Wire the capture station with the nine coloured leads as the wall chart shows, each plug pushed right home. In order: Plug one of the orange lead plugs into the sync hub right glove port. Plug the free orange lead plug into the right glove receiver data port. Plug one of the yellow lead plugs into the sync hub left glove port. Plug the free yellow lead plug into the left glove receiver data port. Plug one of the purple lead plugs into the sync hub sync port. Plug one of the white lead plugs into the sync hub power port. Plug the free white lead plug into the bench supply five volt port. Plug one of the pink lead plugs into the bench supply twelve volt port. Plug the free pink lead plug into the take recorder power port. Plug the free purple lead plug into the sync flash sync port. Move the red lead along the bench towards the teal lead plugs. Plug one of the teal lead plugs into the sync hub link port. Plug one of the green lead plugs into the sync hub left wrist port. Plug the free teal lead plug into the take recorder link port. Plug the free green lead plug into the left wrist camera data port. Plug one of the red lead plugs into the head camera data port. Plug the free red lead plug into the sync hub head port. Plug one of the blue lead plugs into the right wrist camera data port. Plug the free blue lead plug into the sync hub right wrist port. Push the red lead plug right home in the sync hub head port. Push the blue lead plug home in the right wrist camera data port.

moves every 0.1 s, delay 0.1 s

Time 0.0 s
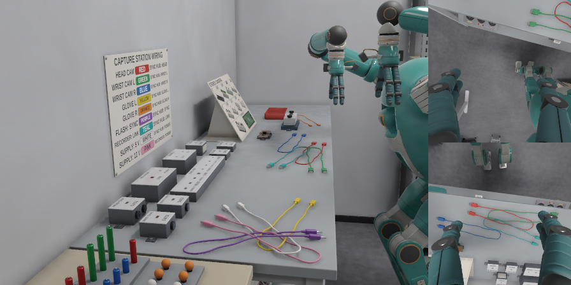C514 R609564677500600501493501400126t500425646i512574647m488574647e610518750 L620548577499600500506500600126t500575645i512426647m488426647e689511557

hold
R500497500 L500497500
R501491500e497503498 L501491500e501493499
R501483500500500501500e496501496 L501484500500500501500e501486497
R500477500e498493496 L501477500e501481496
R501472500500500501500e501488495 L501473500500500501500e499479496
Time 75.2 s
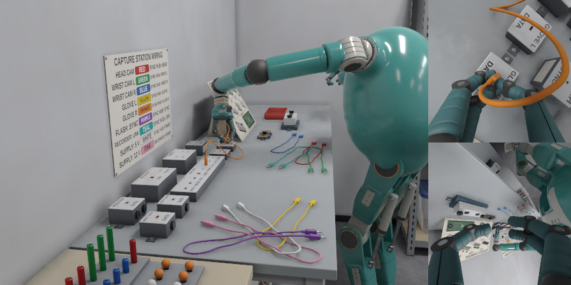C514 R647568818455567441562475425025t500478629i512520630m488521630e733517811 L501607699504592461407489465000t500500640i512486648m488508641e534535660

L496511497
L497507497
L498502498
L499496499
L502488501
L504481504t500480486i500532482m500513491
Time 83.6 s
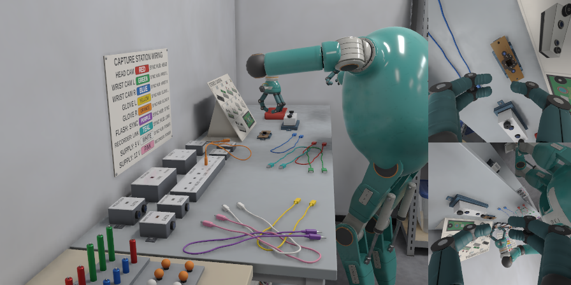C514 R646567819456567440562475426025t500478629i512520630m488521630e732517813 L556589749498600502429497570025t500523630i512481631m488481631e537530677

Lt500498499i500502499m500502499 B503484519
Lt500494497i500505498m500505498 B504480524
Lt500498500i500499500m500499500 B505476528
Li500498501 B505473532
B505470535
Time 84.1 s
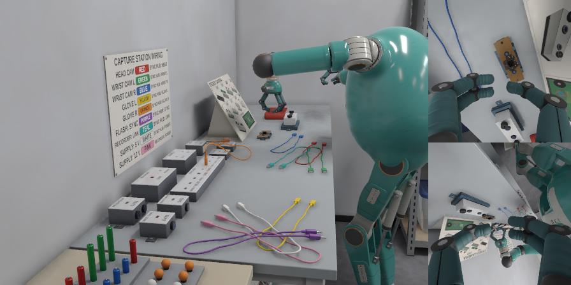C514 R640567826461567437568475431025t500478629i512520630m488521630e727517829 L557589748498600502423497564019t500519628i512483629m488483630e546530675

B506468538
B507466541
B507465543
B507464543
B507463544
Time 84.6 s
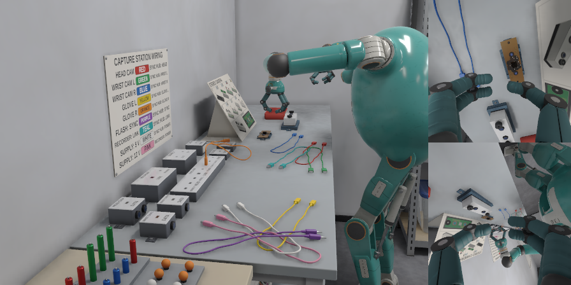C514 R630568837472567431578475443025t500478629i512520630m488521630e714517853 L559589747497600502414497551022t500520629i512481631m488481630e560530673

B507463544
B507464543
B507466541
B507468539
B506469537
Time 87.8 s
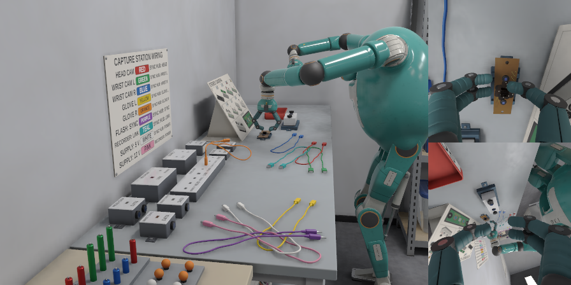C514 R605568853494567426592475470025t500478629i512520630m488521630e682517893 L550609743497600501403497523022t500520629i512481631m488481630e588540679

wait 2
L500495500
L500490499500501500500
L500483498
L499478496500503500500
L496477491500508500500
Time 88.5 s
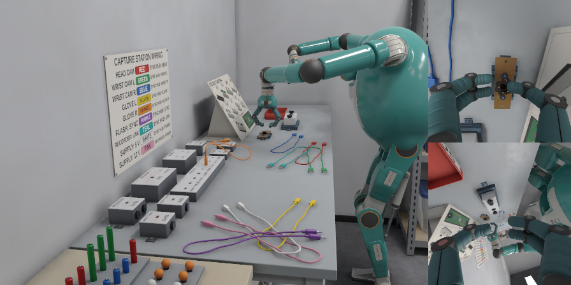C514 R605568853494567426592475470025t500478629i512520630m488521630e682517893 L550602742497600501403496525022t500520629i512481631m488481630e587536677

L493480483499513500500
L490485475499520500500
L487489469499525501500
L486491466499526501500
L486492466499526501500
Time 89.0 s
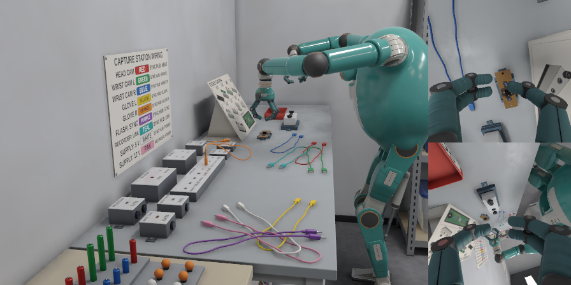C514 R605568853494567426592475470025t500478629i512520630m488521630e682517893 L545594728496600501420496560022t500520629i512481631m488481630e590530667

L487492468499525501500
L489493472499523500500
L491495479499517500500
L494497487499511501500
L497498494
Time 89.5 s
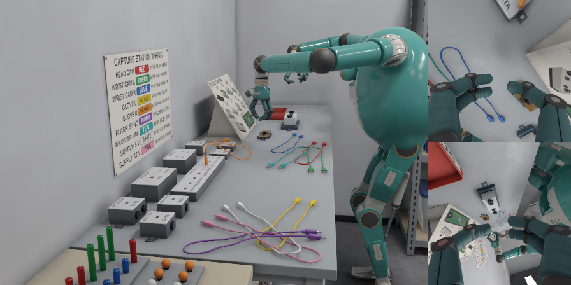C514 R605568853494567426592475470025t500478629i512520630m488521630e682517893 L540590714495600501446497584022t500520629i512481631m488481630e593526659

L500499498500501500500
hold
hold
B501500500
B509501500
B523502500
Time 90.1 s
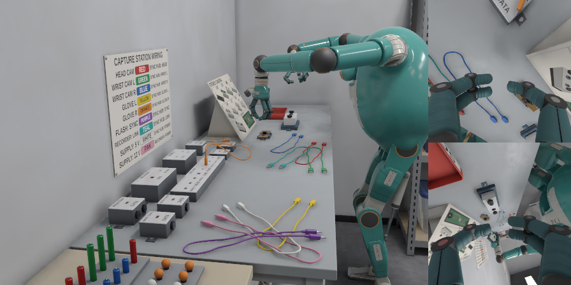C514 R604567853494567426592475470025t500478629i512520630m488521630e681517893 L540590714495600501447496585022t500520629i512481631m488481630e592526659

B532503500
B530503500
B517502500
hold
hold
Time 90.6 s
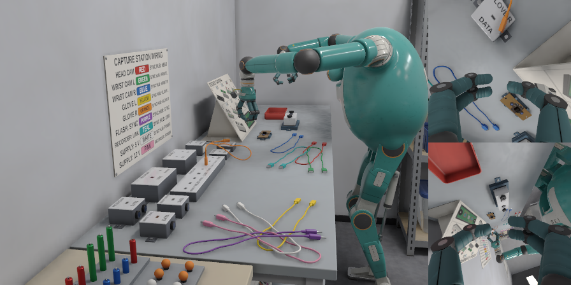C514 R590568855494567426592474470025t500478629i512520630m488521630e669517895 L526591716496600501447497585022t500520629i512481631m488481630e580526661

hold
hold
hold
hold
hold
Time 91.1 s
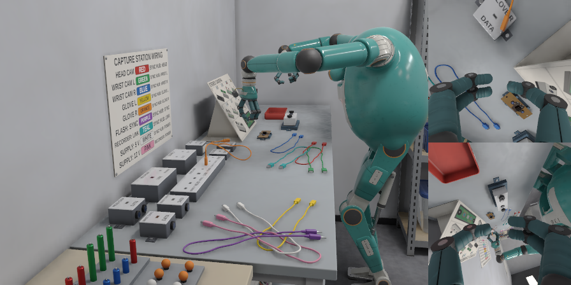C514 R592568855494567426592475470025t500478629i512520630m488521630e670517895 L528590716495600501447497585022t500520629i512481631m488481630e581526661

hold
hold
L493503497500503500500
L485505493500507500500
L476509489500512500500
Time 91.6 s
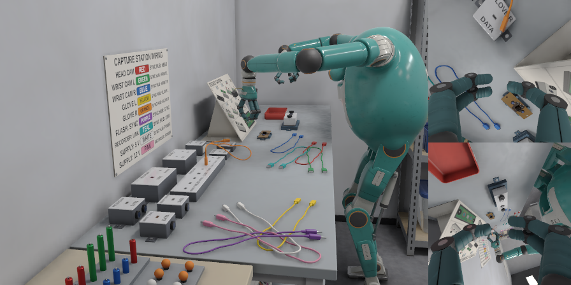C514 R592568855494567426592475470025t500478629i512520630m488521630e670517895 L525591714495600501452497587022t500520629i512481631m488481630e580527662

L469511486500516501500
L466513485499517501500
L467514485499515501500
L472515490500510501500
L478516494500506501500
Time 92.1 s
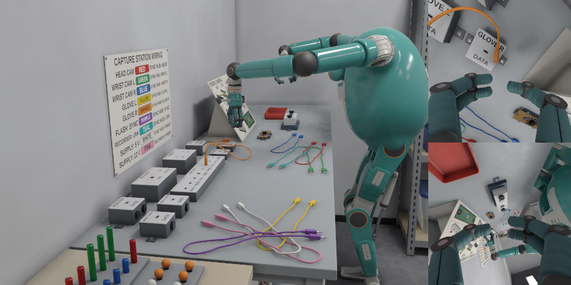C514 R592568855494567426592475470025t500478629i512520630m488521630e670517895 L510598706495600502475497597022t500520629i512481631m488481630e577531671

L484514496
L490510498
L495505499
hold
hold
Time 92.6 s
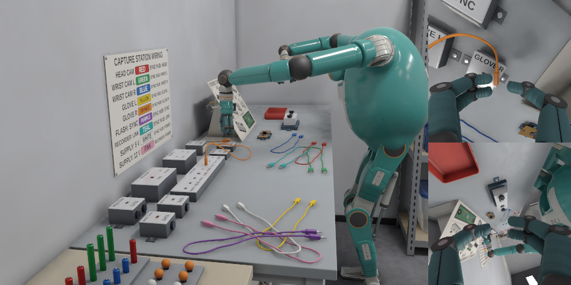C514 R592567855494567426592475470025t500478629i512520630m488521630e670517895 L503603704495600502479497598022t500520629i512481631m488481630e575534677

hold
L501505500
L502509499
L502513498
L501513498500499501500
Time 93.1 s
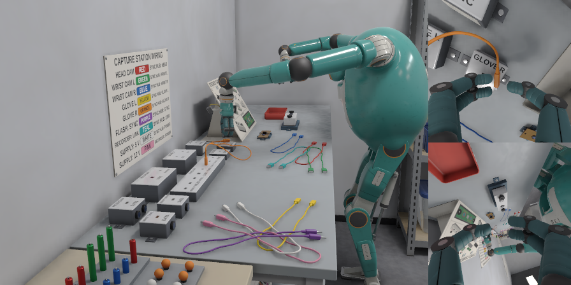C514 R592568855494567426592475470025t500478629i512520630m488521630e670517895 L504607704495600502479497598022t500520629i512481631m488481630e575535676

L501512500
L500509500
L500507500
L500505500
hold
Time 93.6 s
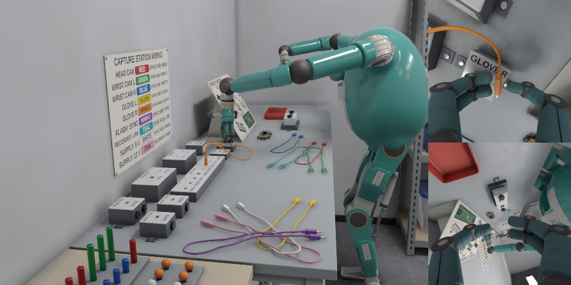C514 R592568855494567426592475470025t500478629i512520630m488521630e670517895 L504611703494600502478497597022t500520629i512481631m488481630e576538677

hold
Lm500499501
hold
Lt500495500i500505500m500504501
hold
Li500505500m500504501
Lt500497500i500505500m500504501
Lt500497500i500505500m500504500
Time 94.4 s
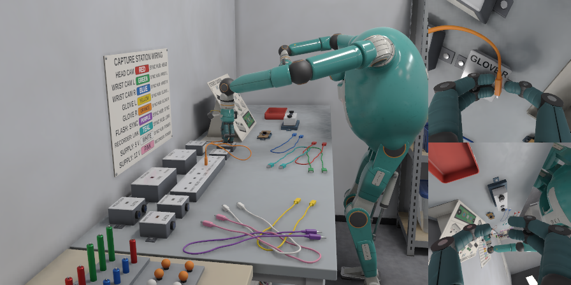C514 R592568855494567426592475470025t500478629i512520630m488521630e670517895 L504611703494600501478497597013t500515629i512486631m488485630e576538677

Lt500497500i500505500m500505500
Lt500497500i500505500m500504500
Lt500501500i500500499m500504501
Lt500498498i500502498m500501499
Lt500494496i500505497m500503498
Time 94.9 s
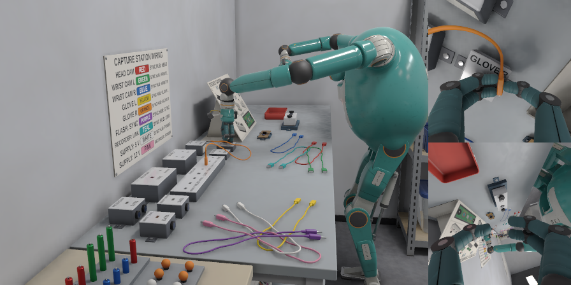C514 R592568855494567426592475470025t500478629i512520630m488521630e670517895 L504611703494600502478497597007t500514630i512490631m488490630e576538677

Lt500490494i500508496m500505496
Lt500492495
L500499500t500492495m500506497
L500497500t500492496
L500494499
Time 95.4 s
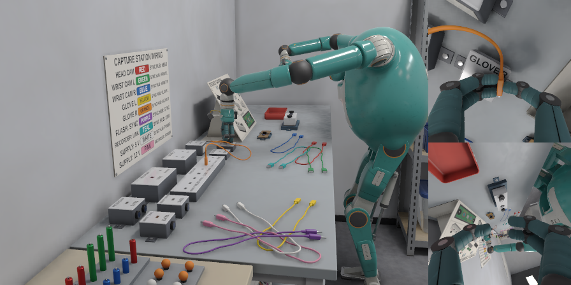C514 R592568855494567426592475470025t500478629i512520630m488521630e670517895 L504611704494600502478497597004t500512628i512491630m488490629e576537677

L500491499
L502487498
L505485495
L509483492
L512482489
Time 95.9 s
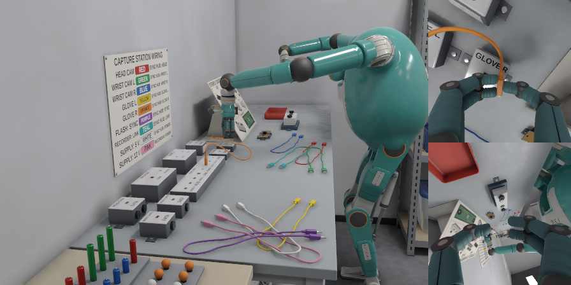C514 R592567855494567426592475470025t500478629i512520630m488521630e670517895 L506605702493600502478497597004t500512629i512491630m488490629e577533671

L511483489
L509488491
L505493495
L502497498
hold
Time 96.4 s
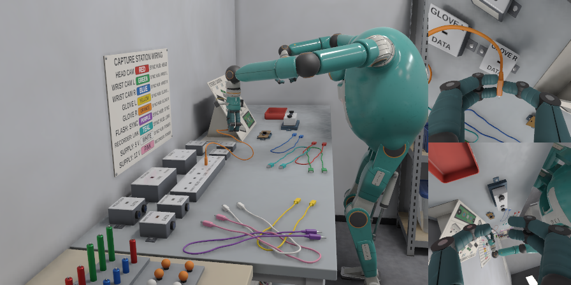C514 R592568855494567426592475470025t500478629i512520630m488521630e670517895 L511598698494600502478497597004t500512629i512491630m488490629e580530664

hold
L507499497
L516499493
L528499488
L539499484
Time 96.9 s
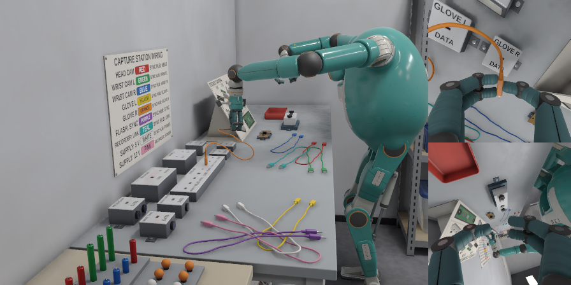C514 R592568855494567426592475470025t500478629i512520630m488521630e670517895 L516597696493600502478497597004t500512629i512491630m488490629e584529656

L545498481
L547497481
L547497481
L545498480
L540499474501499498500
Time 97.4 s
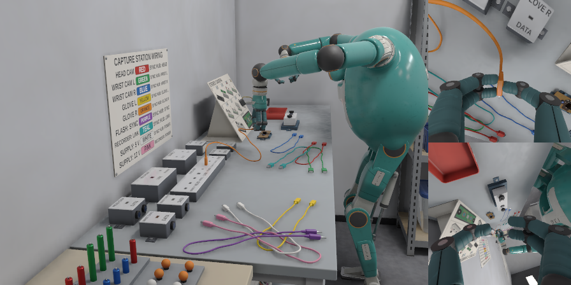C514 R592567855494567426592475470025t500478629i512520630m488521630e670517895 L541596687493600501478497597004t500512629i512491630m488490629e600521637

L534500467502498499500
L525502460502497499500
L519503455502496499500
L517504453502496500500
L516504452502496500500
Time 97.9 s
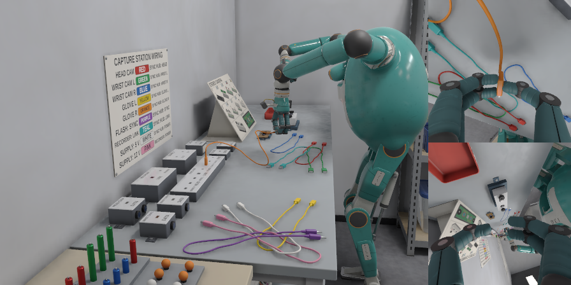C514 R592568855494567426592475470025t500478629i512520630m488521630e670517895 L557596667493600504473495596004t500512629i512491630m488490629e619507626

L515503451503495500500
L514504451503495500500
L509505451503494500500
L503507451503493500500
L498508451504492500500
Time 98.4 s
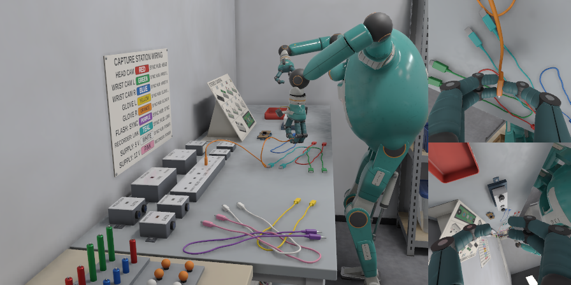C514 R592568855494567426592475470025t500478629i512520630m488521630e670517895 L565598640492599508464489593004t500512629i512491630m488490629e630498625

L494509451504491500500
L493510451504490501500
L493510451505490501500
L492510452505491500500
L492510453504491500500
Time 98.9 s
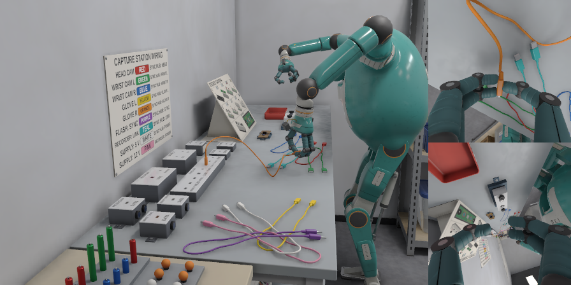C514 R592568855494567426592475470025t500478629i512520630m488521630e670517895 L563603613488598515448481583004t500512629i512491630m488490629e626505624

L494513460503493501500
Re501500500 L495515469502495501500e486526502
L496518480501497500500e485525503
L496519489
L499518494
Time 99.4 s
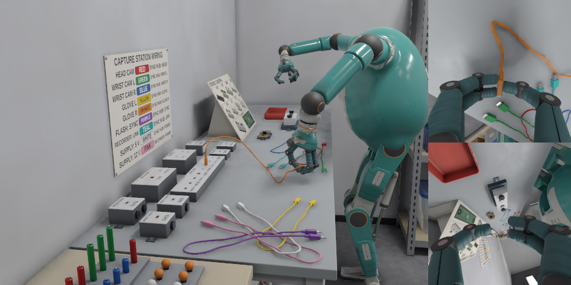C514 R592567855494567426592475470025t500478629i512520630m488521630e670517895 L561611596486597519441476577004t500512629i512491630m488490629e619519625

L500514497
L500509499
L500505500500499500500
L500506500
Lm500507497
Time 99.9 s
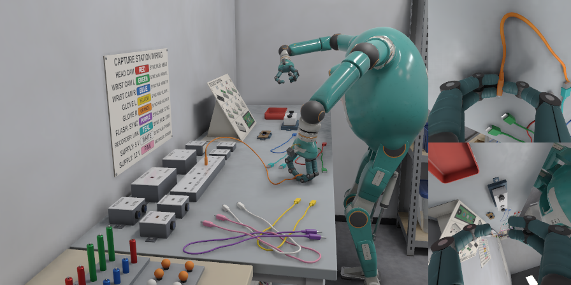C514 R592568855494567426592475470025t500478629i512520630m488521630e670517895 L561615594486597518440477576004t500512629i512492630m488490629e618522625

hold
hold
L500505501t500492496
Lt500496498i500503498m500503498
Lt500501500i500499500m500499500
Lt500502500i500498500m500498500
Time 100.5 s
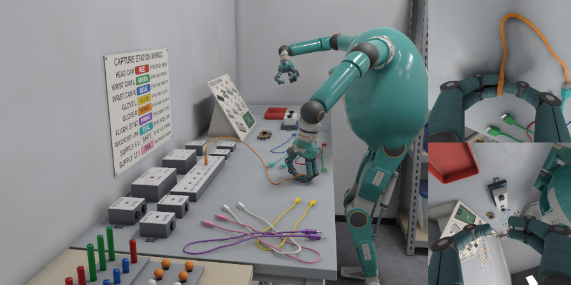C514 R592568855494567426592475470025t500478629i512520630m488521630e670517895 L561615594486597518440477576004t500513629i512492630m488490630e618522625

Lt500503500i500496500m500497500
Lt500503499i500495500m500495500
Lt500508500i500488502m500489501
Lt500509501i500485503m500487502
Lt500506500i500485503m500487502
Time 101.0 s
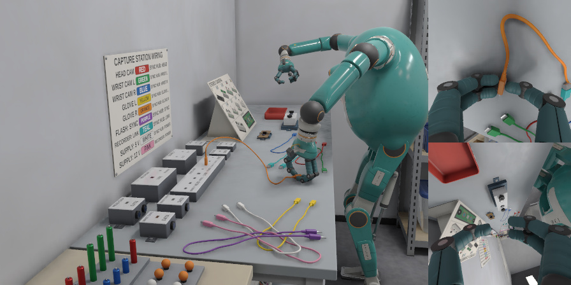C514 R592568855494567426592475470025t500478629i512520630m488521630e670517895 L560615594486597518440477576016t500520629i512487628m488486628e618522625

Lt500501500i500487503m500489502
Li500489503
Lm500493503
hold
L503506499i500492504m500495504
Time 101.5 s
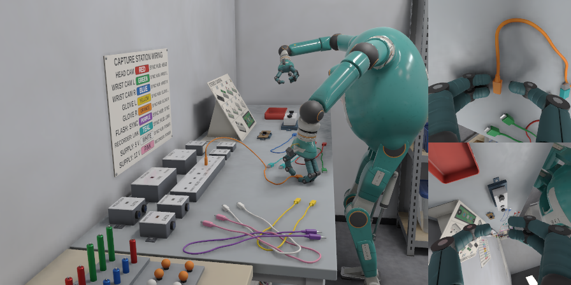C514 R592568855494567426592475470025t500478629i512520630m488521630e670517895 L560615594486597518440477576028t500523629i512478629m488477629e618522625

L504506498
L505506496m500496504
L505506496i500492505
L503504497499500499500i500493505m500495504
L501501498497500497500
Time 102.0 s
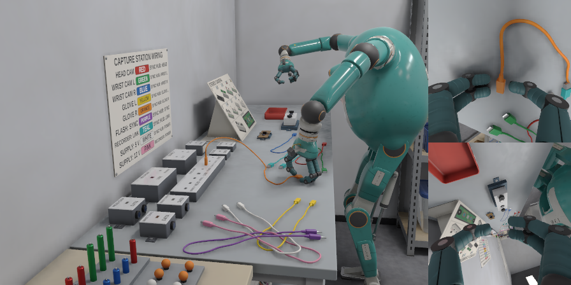C514 R592568855494567426592475470025t500478629i512520630m488521630e670517895 L561615593486598517440478577027t500522629i512478630m488478630e619522625

L498495500494501495500
L496488500491501493500
L494485500491500494500i500501500m500502499
L496488501493500495500i500506498m500504498
L498493501496500497500i500506497m500505498
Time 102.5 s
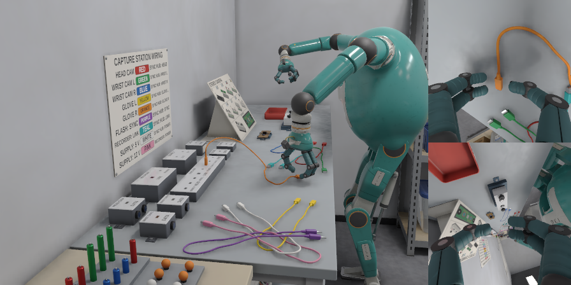C514 R592567855494567426592475470025t500478629i512520630m488521630e670517895 L560610593497600504439495579030t500523629i512474633m488476632e617517626

L499497499498500499500
Li500502499
L500500500
Lt500501500m500502499
L500501500501499502500i500501499
L501502500502498506500t500498499i500503499m500504499
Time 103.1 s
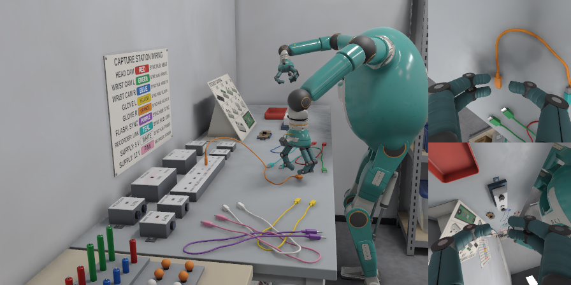C514 R592567855494567426592475470025t500478629i512520630m488521630e670517895 L559609593497600503438496578027t500523629i512479631m488480631e617516626

L501503500503497511500t500497500i500502500m500501500
L501504500505497514500t500496499i500503499m500502499
L501505500506496515500t500501500i500500501m500499500
L501505500505496515500t500498499i500503499m500502499
L501506500503497511500t500500501i500500501m500499501
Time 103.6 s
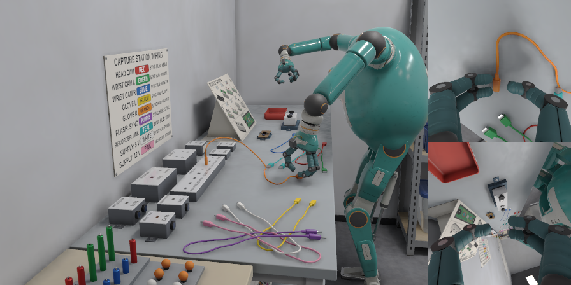C514 R592567855494567426592475470025t500478629i512520630m488521630e670517895 L559611593470595509438473573021t500520629i512482630m488482630e624512623

L501508499502498506500
L501509500
L500507500i500499500
L499503500
L500503501m500499500
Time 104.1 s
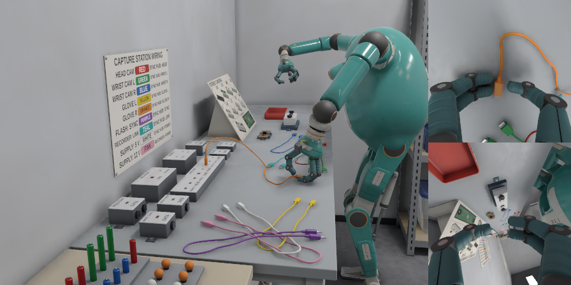C514 R592567855494567426592475470025t500478629i512520630m488521630e670517895 L559614592466594509438471572022t500520630i512481631m488482630e625513623

hold
hold
L499503501
L499503500
L498502500m500498502
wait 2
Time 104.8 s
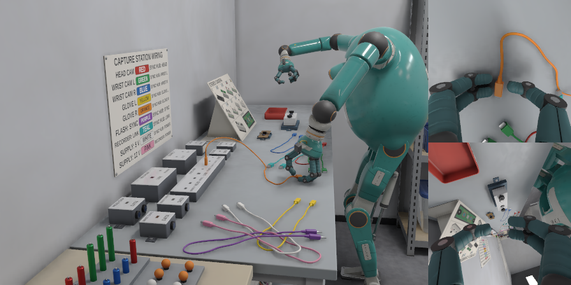C514 R592568855494567426592475470025t500478629i512520630m488521630e670517895 L559614592467594509437471572022t500520630i512481631m488482630e625514623

L499503500
Lm500498501
hold
Lt500496500i500505500m500503501
Lt500495500m500504501
Lt500495500i500505500m500505500
Lt500496500i500505500m500505500
Lt500497500i500505500m500505500
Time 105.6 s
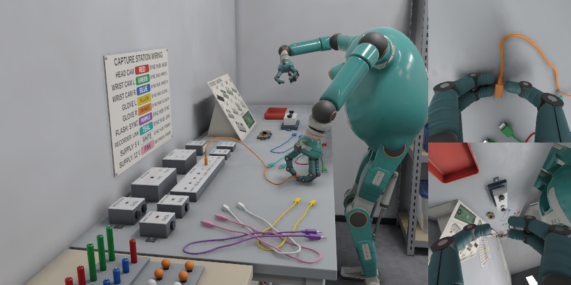C514 R592568855494567426592475470025t500478629i512520630m488521630e670517895 L559614592467594509437471572013t500515630i512486631m488485631e624514623

Lt500502500i500505500m500499500
Li500505500m500499500
Li500505500
Lt500499499i500503499
Lt500490495i500506496m500506497
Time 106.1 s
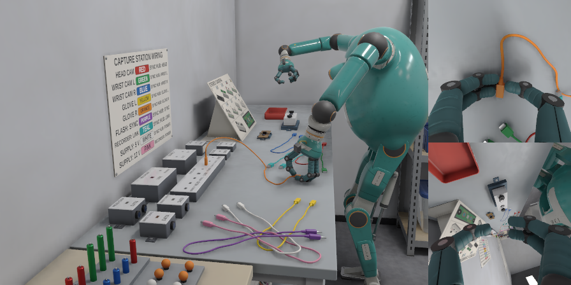C514 R592568855494567426592475470025t500478629i512520630m488521630e670517895 L558614592466594509438471573010t500517630i512493631m488487630e624514623

Lt500483490i500511492m500513493
Lt500479486i500516489m500517490
Lm500517491
hold
L500502501t500481486i500517488
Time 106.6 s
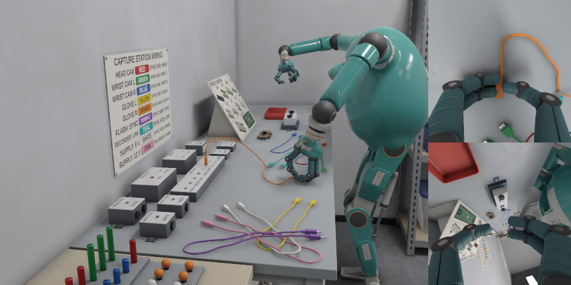C514 R592568855494567426592475470025t500478629i512520630m488521630e670517895 L559614592466594509438471573004t500512628i512493630m488489630e624514623

Lm500517490e506503497
Le508505496
Le508505496
Le508505496
Re500499500 L501502500e513510493
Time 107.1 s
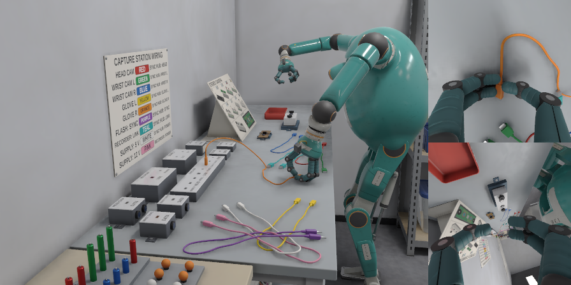C514 R592568855494567426592475470025t500478629i512520630m488521630e670517895 L559614592466594509438471573004t500512629i512493631m488489630e625514623

Le515511492
Re500499500 L502502499500499501500e515511493
Le509508496
Re500499500 L500502500e507508497
Le508509495
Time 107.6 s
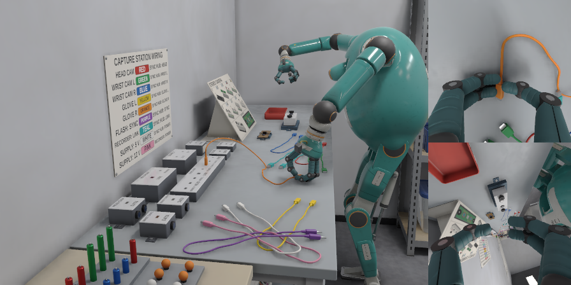C514 R592568855494567426592475470025t500478629i512520630m488521630e670516895 L558614592466594509438470573004t500512629i512493631m488489630e631519620

Re500499500 L501502499e508509497
Le508509496
Re500504501 L501501499t500482487i500517489m500516491e507509497
L500498499t500480486i500518488m500517490e506504498
L500492500t500481487i500517489m500516491e503496500
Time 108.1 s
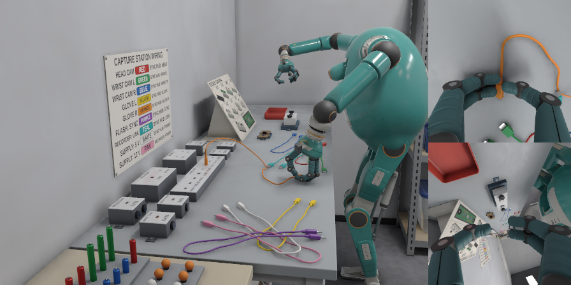C514 R592568855494567426592474470025t500478629i512520630m488521630e669517895 L559614592466594509438470572003t500512629i512493631m488489630e634522619

L498484503500502502500t500481486m500517490
L497481509500505505500t500484489i500515490m500515492
L492480521500509509500t500485490i500514491m500514492
L488481532499514513500
L485483540499518516500
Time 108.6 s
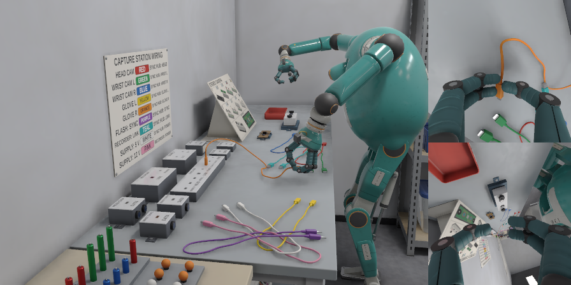C514 R592567855494567426592475470025t500478629i512520630m488521630e670517895 L555605599458590513449465579003t500512629i512493632m488489631e637512619

L483485544499519517500t500483488i500516490m500515491
L482485545499520518500t500481486i500517488m500517489
L481484546499521519500t500483488i500516490m500516491
L481485546500521519500t500481486i500518488m500517489
L481486547500520518500t500483488i500516489m500516490
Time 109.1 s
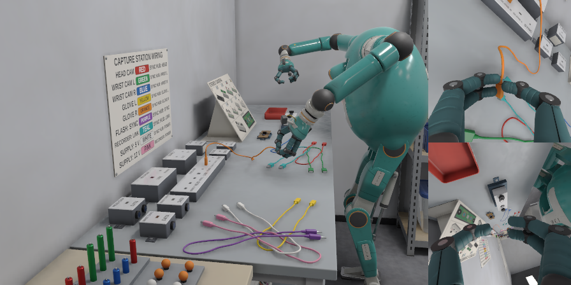C514 R592567855494567426592475470025t500478629i512520630m488521630e670517895 L544597624439573530495459591003t500512629i512493632m488489631e645519617

L481486547500520518500t500484489i500515490m500514491
L481486547499520518500
L480489548499517518500
L479492548499511518500
L479496550499504517500
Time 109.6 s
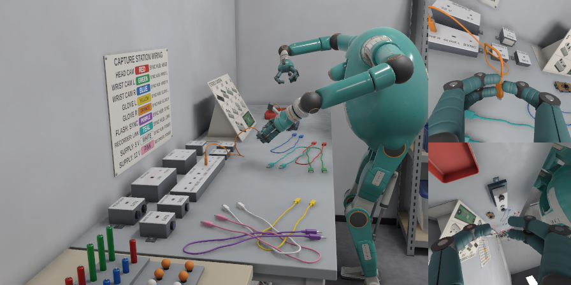C514 R592567855494567426592475470025t500478629i512520630m488521630e670517895 L531589653431550551542470586003t500512629i512493632m488489631e643538618

L479499551499498517500
L479501552499494517500t500483488i500516489m500515490
L478503553499492516500t500481486i500518488m500517489
L478503552500491516500t500479484i500519486m500519488e462508516
L478504549500491517500e466525522
